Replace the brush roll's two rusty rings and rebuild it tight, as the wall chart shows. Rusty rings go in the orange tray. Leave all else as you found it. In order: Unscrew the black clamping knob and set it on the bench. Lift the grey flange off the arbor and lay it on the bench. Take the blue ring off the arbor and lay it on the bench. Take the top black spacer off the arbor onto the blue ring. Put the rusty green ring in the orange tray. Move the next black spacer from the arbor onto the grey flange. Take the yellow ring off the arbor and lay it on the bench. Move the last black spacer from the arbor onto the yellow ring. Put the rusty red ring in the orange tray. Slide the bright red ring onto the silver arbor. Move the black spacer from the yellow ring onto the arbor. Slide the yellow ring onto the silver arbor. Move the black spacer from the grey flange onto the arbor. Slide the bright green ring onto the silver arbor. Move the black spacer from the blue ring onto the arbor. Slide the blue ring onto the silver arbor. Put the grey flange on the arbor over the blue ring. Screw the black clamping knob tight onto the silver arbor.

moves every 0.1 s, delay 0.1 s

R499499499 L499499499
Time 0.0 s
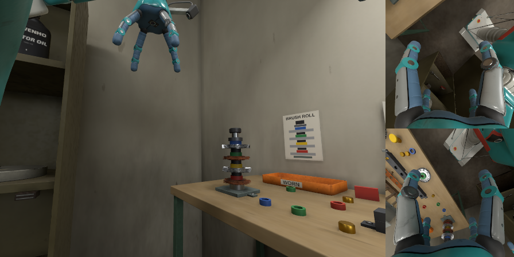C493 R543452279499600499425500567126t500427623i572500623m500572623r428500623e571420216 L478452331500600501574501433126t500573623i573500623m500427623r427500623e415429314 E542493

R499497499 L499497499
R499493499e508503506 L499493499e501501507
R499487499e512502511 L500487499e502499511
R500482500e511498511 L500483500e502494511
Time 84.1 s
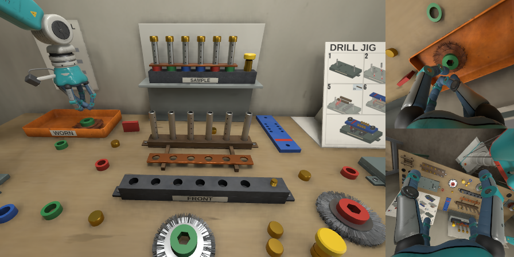C532 R593435253499600499412500547126t500427623i572500623m500572623r428500623e616415193 L410553371500600500403500477000t500485616i510500614m500478620r490500614e393459314 E528531

Lt500509504i507500489m500500485
Lt500503501i504500497m500498495r496500496
Lm500499498
Li492500502m500508502r499500499
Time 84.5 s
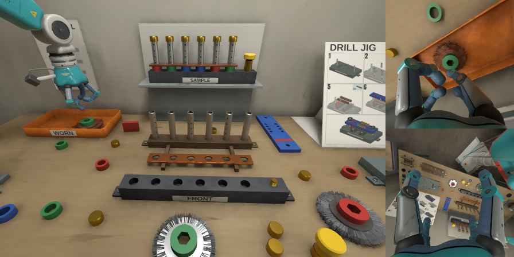C532 R593435253499600499412500547126t500427623i572500623m500572623r428500623e616415193 L410553371500600500403500477005t500500623i519500591m500481592r481500591e393459314 E528531

Li493500503m500505504
Li501500506m500498506
Li506500507m500493507
Li508500508m500493507
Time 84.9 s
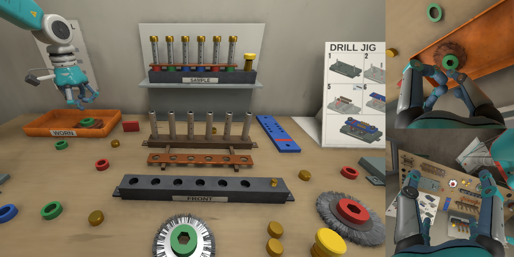C532 R593435253499600499412500547126t500427623i572500623m500572623r428500623e616415193 L410553371500600500403500477002t500500623i515500596m500484597r481500591e393459314 E528531

Li505500507m500495506
Li504500506m500496506
Li504500506m500497505
Li504500505m500497505
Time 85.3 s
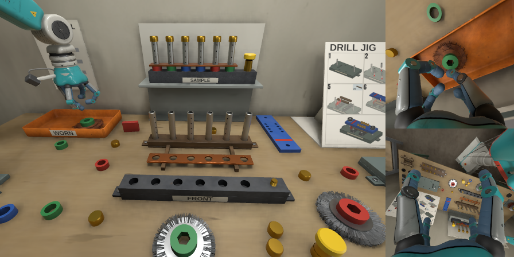C532 R593435253499600499412500547126t500427623i572500623m500572623r428500623e616415193 L410553371500600500403500477009t500500623i522500604m500477604r481500591e393459314 E528531

Li504500505m500497505
Li504500505m500496505
Li504500505m500496505
Li504500505m500496505
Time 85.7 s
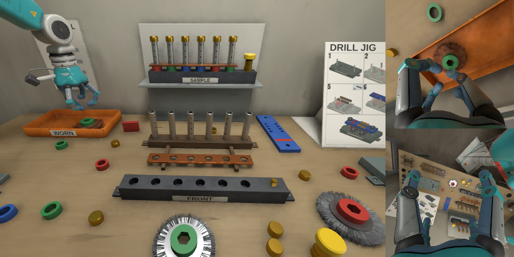C532 R593435253499600499412500547126t500427623i572500623m500572623r428500623e616415193 L410553371500600500403500477013t500500623i527500611m500473611r481500591e393459314 E528531

Lt500483484i500500504m500501504
Li505500504m500495504
Lt500485484i506500504m500494504
Lt500492486i507500504m500492504
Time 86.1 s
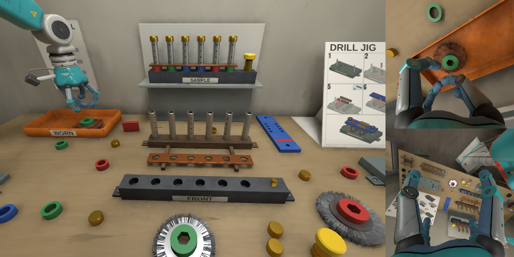C532 R593435253499600499412500547126t500427623i572500623m500572623r428500623e616415193 L410553371500600500403500477002t500485610i531500616m500470616r481500591e393459314 E528531

Lt500494486i507500504m500493504
Lt500496486i506500503m500494503
Lt500497486i506500503m500494503
Lt500499490i506500503m500494503
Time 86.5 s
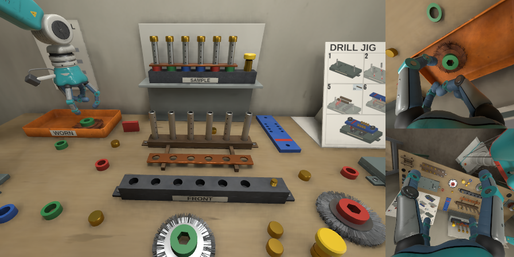C532 R593435253499600499412500547126t500427623i572500623m500572623r428500623e616415193 L410553371500600500403500477003t500477593i539500621m500461620r481500591e393459314 E528531

Li505500502m500495502
hold
hold
L500488500500501500500
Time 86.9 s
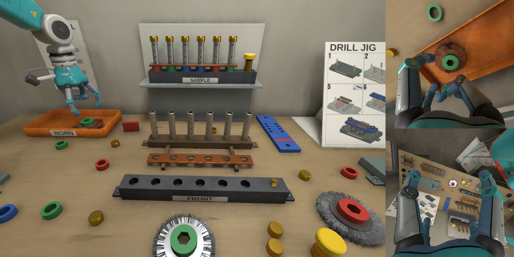C532 R593435253499600499412500547126t500427623i572500623m500572623r428500623e616415193 L410553371500600500403500477007t500477585i544500623m500456623r481500591e393459314 E528531

L500478500501505500500
L504473501502515500500
L508475501503525501500
L512476501503531502500
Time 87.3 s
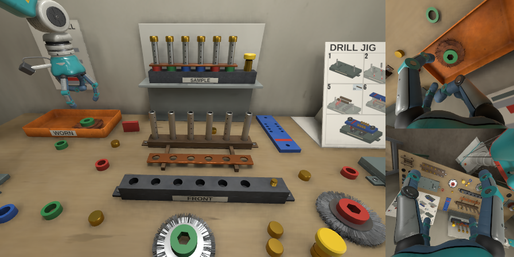C532 R593435253499600499412500547126t500427623i572500623m500572623r428500623e616415193 L411545372500600502400500492007t500477585i544500623m500456623r481500591e391456312 E528531

L514479501503533503500
L516481500503534504500
L517482499503534504500e502491499
L517484497503534504500e502490499
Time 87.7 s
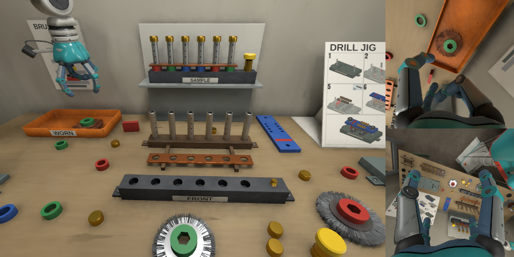C532 R593435253499600499412500547126t500427623i572500623m500572623r428500623e616415193 L417537372497600507408494540008t500477585i544500623m500456623r481500591e390452310 E528531

L517485497503534505500
L517487496503534505500
L518488495502534505500
L517488494502534506500
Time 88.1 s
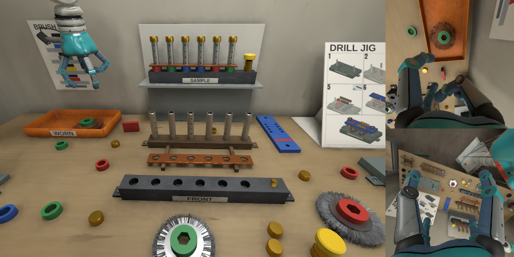C532 R593435253499600499412500547126t500427623i572500623m500572623r428500623e616415193 L425531371495599513440486579007t500477585i544500623m500456623r481500591e391449310 E528531

L517488493502534507500
L517489492502533507500
L516490491501533508500
L515491490501533508500e504493500
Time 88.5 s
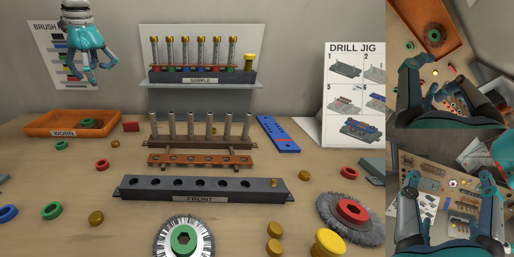C532 R593435253499600499412500547126t500427623i572500623m500572623r428500623e616415193 L432527369492598519487480597008t500477585i544500623m500456623r481500591e391447310 E528531

L515491490501533508500
L515492489501533509500
L514492489500533510500
L513492489500533510500
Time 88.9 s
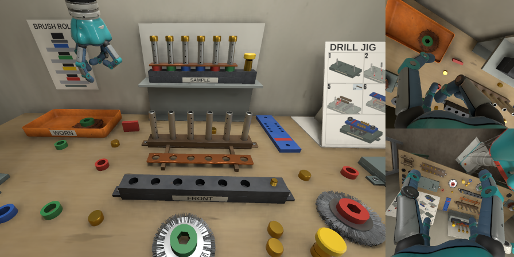C532 R593435253499600499411500547126t500427623i572500623m500572623r428500623e616415193 L439523365489596525537481591007t500477585i544500623m500456623r481500591e393444310 E528531

L512492488500533510500
L511492488500532511500
L510492488500532512500e505493501
L510492489499532512500
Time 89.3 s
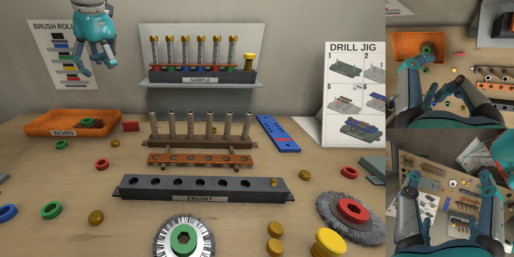C532 R593435253499600499411500547126t500427623i572500623m500572623r428500623e616415193 L444520360487594530578491562008t500477585i544500623m500456623r481500591e394443310 E528531

L510492489499532512500
L510492488499532513500
L510491488499532513500
L510491489498531513500
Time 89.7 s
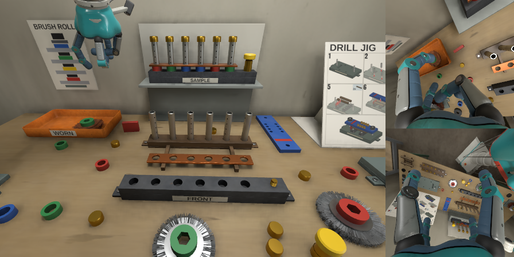C532 R593435253499600499412500547126t500427623i572500623m500572623r428500623e616415193 L449517356485592536598509519007t500477585i544500623m500456623r481500591e396441310 E528531

L511491490498529513500
L511493491499524512500e511492503
L510496492499519509500
L506501494499514507500
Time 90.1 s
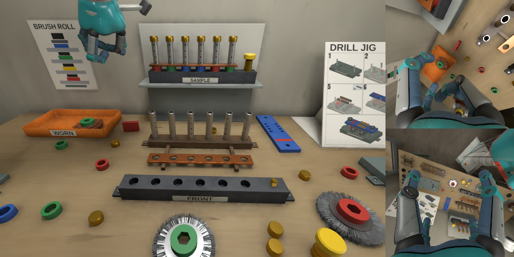C532 R593435253499600499412500547126t500427623i572500623m500572623r428500623e616414193 L454514352483590541594527481007t500477585i544500623m500456623r481500591e399438311 E528531

L503505496499509505500
L501505498
L500501499500501500500
hold
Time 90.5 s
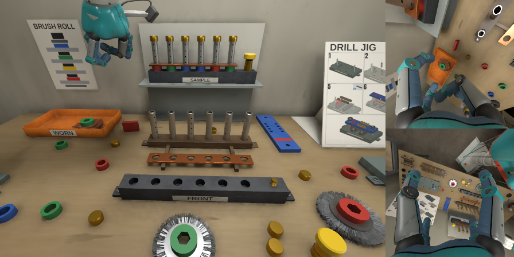C532 R593435253499600499411500547126t500427623i572500623m500572623r428500623e616415193 L455516351482589541590532470008t500477585i544500623m500456623r481500591e401438312 E528531

L499499499500500500500
hold
L500499500 B500500506
B500500517
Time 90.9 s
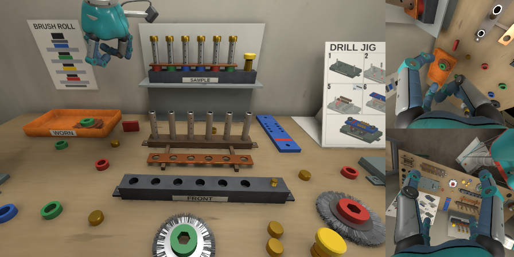C532 R593435253499600499411500547126t500427623i572500623m500572623r428500623e616415193 L455516351482589542590532470007t500477585i544500623m500456623r481500591e401438312 E528531

B500500533
R498498499 L497498498 B500501545
B500502555
B500504563
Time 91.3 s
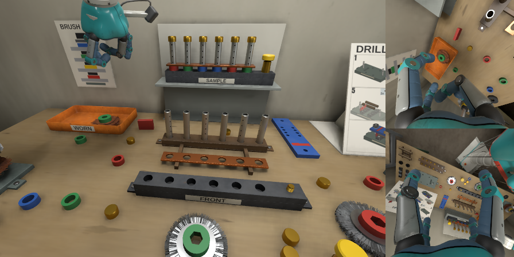C532 R593435254499600499411500547126t500427623i572500623m500572623r428500623e616415192 L455516351482589542590532470008t500477585i544500623m500456623r481500591e403438314 E528531

R500500502 B500505571
L499499500 B500507575
B500509576
B501511575
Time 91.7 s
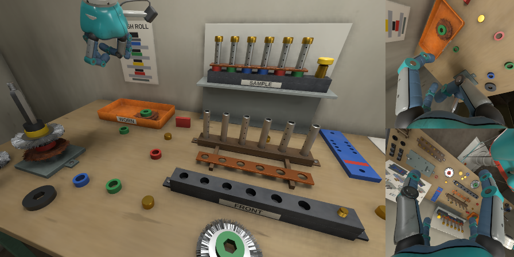C532 R593435254499600499412500547126t500427623i572500623m500572623r428500623e615415191 L455516351482589542590532470007t500477585i544500623m500456623r481500591e404438315 E528531

B500513573
B499515566
B498517560
B498520553
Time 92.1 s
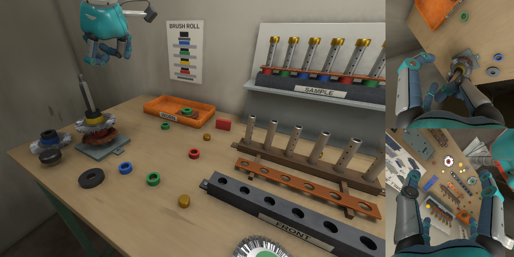C532 R593435254499600499412500547126t500427623i572500623m500572623r428500623e616415191 L455516351482589541590532470008t500477585i544500623m500456623r481500591e403438314 E528531

B499522546
R500499500 B499523538
B500524524
L501498499 B500525514
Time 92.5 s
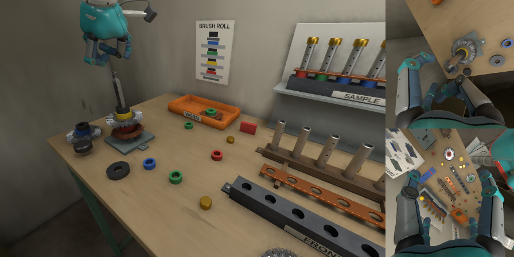C532 R593435254499600499412500547126t500427623i572500623m500572623r428500623e616414193 L455516351482589541590532470007t500477585i544500623m500456623r481500591e401438312 E528531

L500498498
R499498497
L500499500
hold
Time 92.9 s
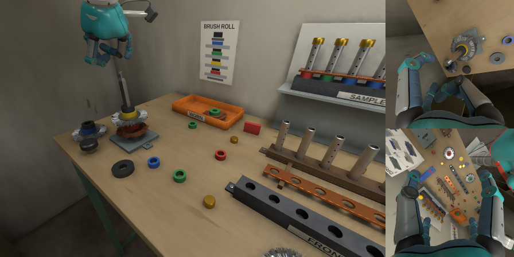C532 R593435254499600499412500547126t500427623i572500623m500572623r428500623e616415194 L455516351482589542590532470008t500477585i544500623m500456623r481500591e401438313 E528531

hold
hold
hold
hold
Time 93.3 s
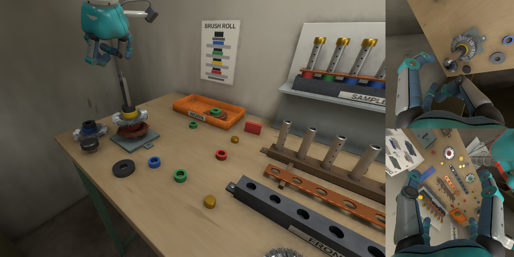C532 R593435254499600499412500547126t500427623i572500623m500572623r428500623e616414193 L455516351482589541590532470008t500477585i544500623m500456623r481500591e401438312 E528531

hold
L503509499500501500500 B500500500
L506520499500502500500
L503533497
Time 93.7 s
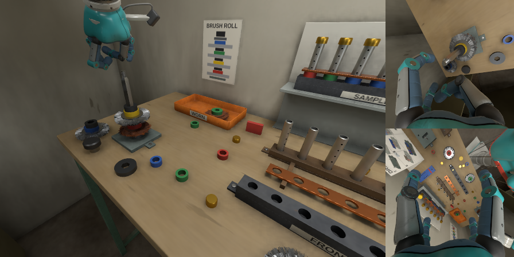C532 R593435254499600499412500547126t500427623i572500623m500572623r428500623e616414192 L455519351482589541589532469008t500477585i544500623m500456623r481500591e403439314 E528531

R500498497 L505543500501502500500
R503500499500501500500 L506548503
L503545500e516522513
R497498496 L497534496e513518509
